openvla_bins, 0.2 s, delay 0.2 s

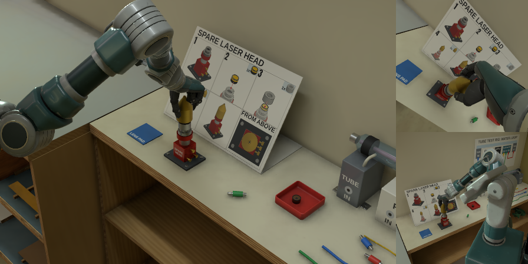R -39 -64 1852, -1 80 60, 62 -47 63, 38, tips 15 21 124, 24 75 125, 6 75 125, -10 43 56, -22 42 51. Base. Camera 1222, 1 -80 -59

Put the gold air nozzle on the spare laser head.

128 129 128 128 128 128 63 128 128 128 128 128 128 128 128 128 128 128 128 128 128 128 128 128 128
